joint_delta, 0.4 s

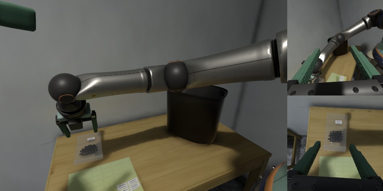R joints 72 15 -75 66 -143 95 94, 613 -180 137, 36 -40 -84, -75 -67 -1, 76. L joints 62 23 -23 86 -59 88 -51, 435 37 456, -26 -95 -17, -95 28 -13, 80. Torso joints 291. Camera 242 136 433, 38 -85 -36, -92 -40 -2

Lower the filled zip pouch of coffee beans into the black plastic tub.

R452484479440476425510500
